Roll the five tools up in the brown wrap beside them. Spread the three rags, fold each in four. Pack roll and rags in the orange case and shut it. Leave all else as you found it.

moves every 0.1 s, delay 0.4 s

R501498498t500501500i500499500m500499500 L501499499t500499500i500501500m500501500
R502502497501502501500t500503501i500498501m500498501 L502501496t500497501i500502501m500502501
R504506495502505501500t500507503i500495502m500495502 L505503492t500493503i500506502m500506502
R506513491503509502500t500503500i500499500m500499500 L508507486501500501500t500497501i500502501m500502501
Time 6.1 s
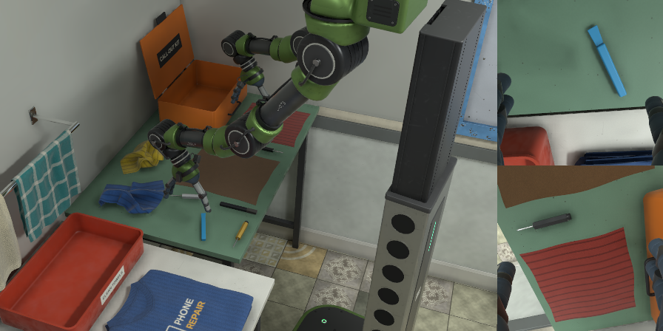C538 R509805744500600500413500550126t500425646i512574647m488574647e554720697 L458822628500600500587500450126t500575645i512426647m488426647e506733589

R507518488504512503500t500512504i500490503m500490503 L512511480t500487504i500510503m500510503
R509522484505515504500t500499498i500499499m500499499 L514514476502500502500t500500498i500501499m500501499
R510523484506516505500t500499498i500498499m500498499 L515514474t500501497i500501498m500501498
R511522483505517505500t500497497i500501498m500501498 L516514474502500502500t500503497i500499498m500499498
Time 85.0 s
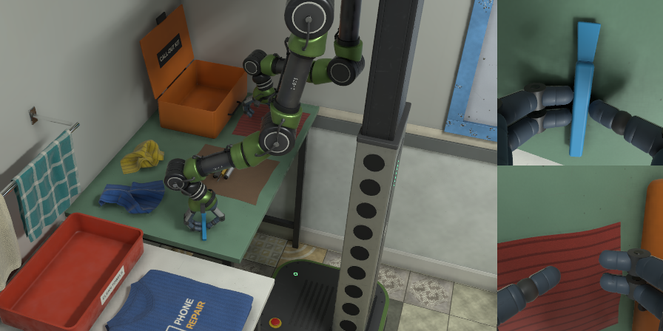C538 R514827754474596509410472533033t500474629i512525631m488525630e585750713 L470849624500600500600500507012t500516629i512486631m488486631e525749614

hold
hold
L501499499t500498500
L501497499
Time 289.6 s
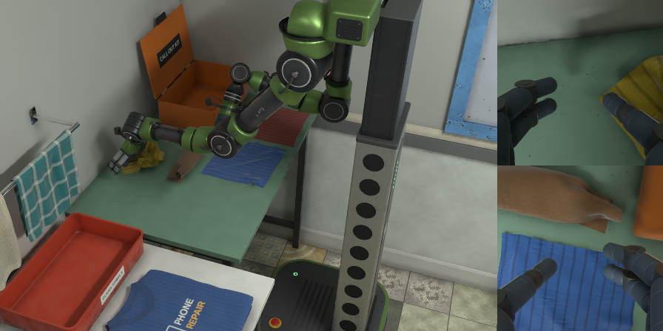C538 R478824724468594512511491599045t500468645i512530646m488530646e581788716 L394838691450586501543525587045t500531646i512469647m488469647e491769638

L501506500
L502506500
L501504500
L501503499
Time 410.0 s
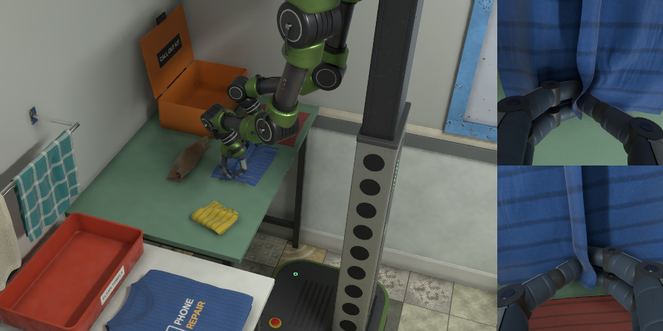C538 R512846738498600501407498537000t500493640i512509643m488509643e573758718 L492845689497600501593503463000t500505642i512493644m488493644e526754633

Rt500508497i500493498m500493498
Rt500509496i500492497m500492497
Rt500506498i500495499m500495499
Rt500502500i500498500m500498500
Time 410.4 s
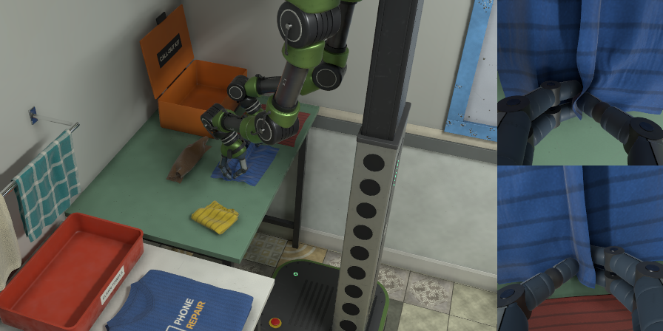C538 R512845738497600501407497537004t500490642i512512644m488512644e573757718 L492845689497600501593503463000t500505642i512493644m488493644e526754633

Rt500500501i500500501m500500501
Rt500498501i500501501m500501501
Rt500497502i500502502m500501502
Rt500496502i500503502m500502502
Rt500501500i500499500m500499500
R501504499t500508497i500493498m500493498
Rt500516492i500488495m500488495
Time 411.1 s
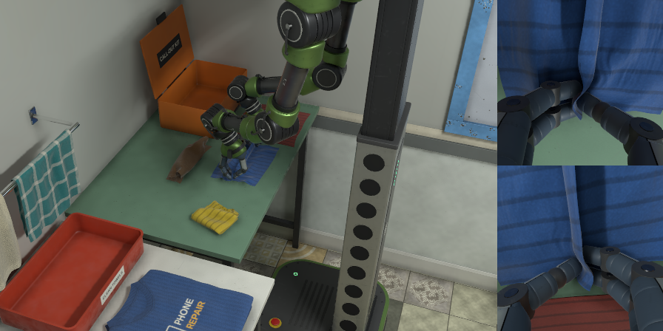C538 R512845738497600501407497537000t500493642i512507644m488508644e573757718 L492845689497600501593503463000t500505642i512493644m488493644e526754633

Rt500518490i500486493m500485493
Ri500486493
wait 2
R501499500500500502500 L501499499501500501500
R501494500501500504500 L501494499501500503500
R500486500502500506500 L501487499502500506500
R500479500503499508500 L501479499503500509500
R499476500504499510500 L500476499504499510500
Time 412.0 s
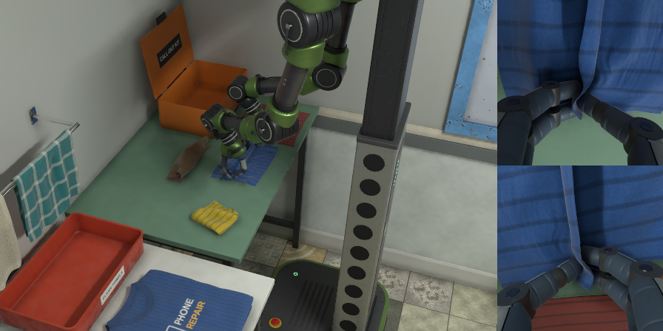C538 R512845738497600501407497537000t500494642i512507644m488507644e573757718 L492845689497600501593503463000t500505642i512493644m488493644e526754633

R498476501504499510500 L499475499504499510500
R495477502504500509500 L496477501504499510500
R493478503503500509500 L494478502503500509500
R490479503503500509500 L490479503503500509500
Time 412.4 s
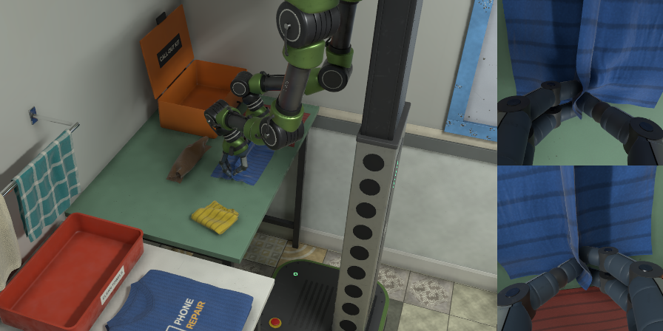C538 R512841739490599503408489536000t500495642i512506644m488506644e578758717 L492841689490599503592511463000t500505642i512493644m488494644e529756629

R489480504503500508500 L489480503503500508500
R487480504503500508500 L488480504503500508500
R487480504503500507500 L487480504503500508500
R486482504502500507500 L486482504502500507500
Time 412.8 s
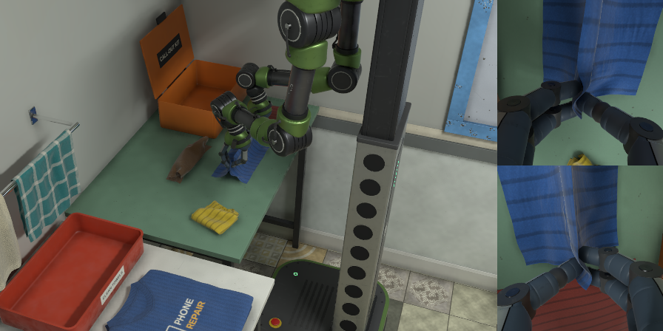C538 R509831740477597508410476535000t500495642i512506644m488506644e586758714 L489831690477597508590525465000t500505642i512493644m488494644e535757622

R485484505502500506500 L485484505502500506500
R483487506502500506500 L483487506502500505500
R481489507502500505500 L481490507502500505500
R479491507502500504500 L479492507501500504500
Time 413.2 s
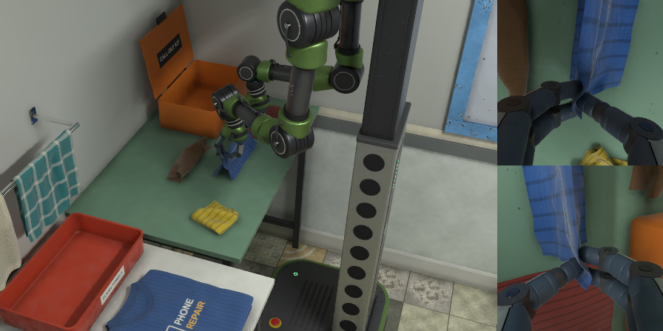C538 R504824742468594512412466534000t500495642i512506644m488506644e587757713 L485824692468594512588534466000t500505642i512493644m488494644e536757621

R479493507501500503500 L479493507501500504500
R483495506501500503500 L482494506
R487496505 L486495504501500502500
R493497502 L492497502
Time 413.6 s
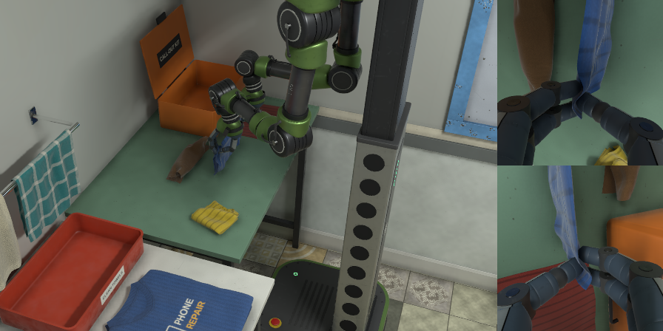C538 R498821744463592513414461534000t500495642i512506644m488506644e586758714 L479821694463592514586539467000t500505642i512493644m488494644e535757622

L498499500500500501500
hold
hold
hold
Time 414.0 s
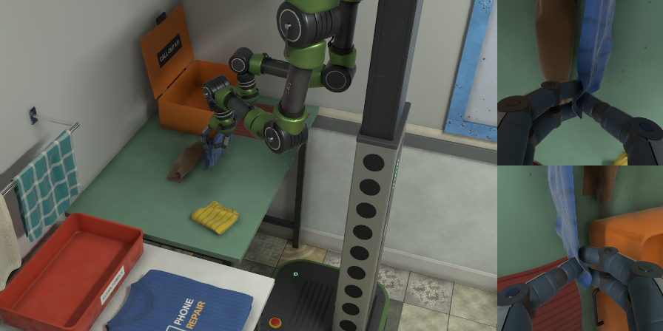C538 R492819746460591514416458533000t500495642i512506644m488506644e581758716 L472819697461591515585542467000t500505642i512493644m488494644e532756625

hold
hold
hold
hold
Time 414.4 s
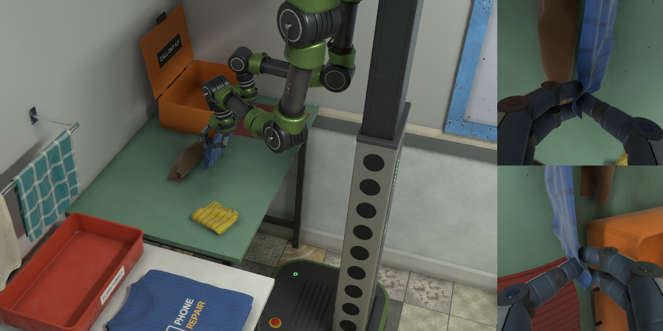C538 R491819746460591514416458533000t500495642i512506644m488506644e580758716 L472819697460590514584543467000t500505642i512493644m488494644e532756626

hold
hold
hold
hold
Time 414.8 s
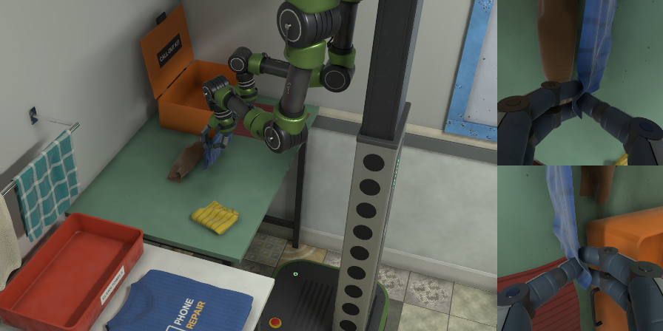C538 R491819746460591514416458533000t500495642i512506644m488506644e580758716 L472819697460590514584543467000t500505642i512493644m488494644e532756626

hold
hold
R503501499501500501500 L503501498
R506503498501500502500 L507503497501500501500
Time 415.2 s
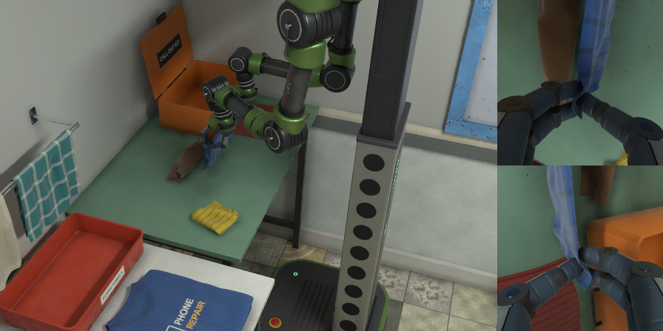C538 R491819746460591514416458533000t500495642i512506644m488506644e580758716 L472819697460590514584543467000t500505642i512493644m488494644e532756626

R511506496501499503500 L511506496502500503500
R514508495502499504500 L515508495502499504500
R517510494502499504500 L517509494502499504500
R517510494502500505500 L517510493502500504500
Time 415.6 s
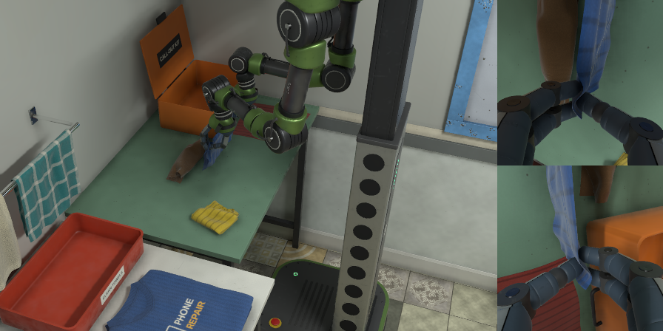C538 R492819746460590515416457533000t500495642i512506644m488506644e582758715 L473819696460590515584543467000t500505642i512493644m488494644e532756625

R517510493502500505500 L516511494502500504500
R516510493502500505500 L516511494502500505500
R516511494502500505500 L517510494502500505500
R516511494502500505500 L517510493502500505500
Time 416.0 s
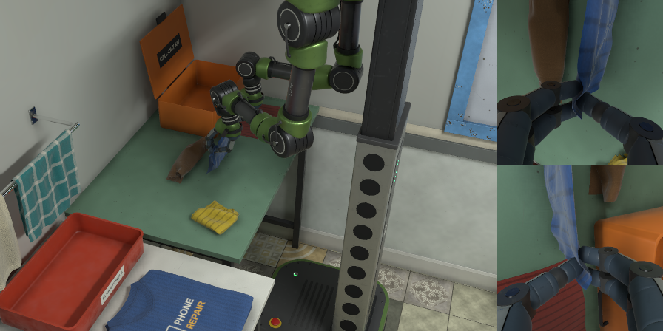C538 R496822745456588516417453531000t500495642i512506644m488506644e587757714 L477822695456588516583547469000t500505642i512493644m488494644e535757621

R516511494502500505500 L517511493502500504500
R516511494502500505500 L516511494502500505500
R516511494501500505500 L516512494502500505500
R516512494501500505500 L516512494502500505500
